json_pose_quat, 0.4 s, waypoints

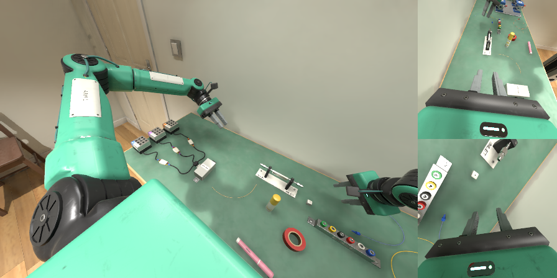R 593 -161 88, 35 23 -91, 59 70 40, 42. L 557 332 176, -2 -82 -57, -100 2 -1, 23. Base. Camera 119 54 557, 57 47 -68, 63 -77 0
{"right": {"position": [0.593, -0.161, 0.088], "rotation": [0.128, 0.345, 0.914, 0.173], "gripper": 0.042}, "left": {"position": [0.557, 0.332, 0.176], "rotation": [0.329, 0.619, -0.635, 0.325], "gripper": 0.023}, "base": [0.000, 0.000, 0.000]}

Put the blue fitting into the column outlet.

{"right": {"position": [0.544, -0.247, 0.097], "rotation": [0.006, 0.613, 0.790, 0.015], "gripper": 0.038}, "left": {"rotation": [0.330, 0.618, -0.634, 0.327]}, "base": [0.000, 0.000, 0.001]}
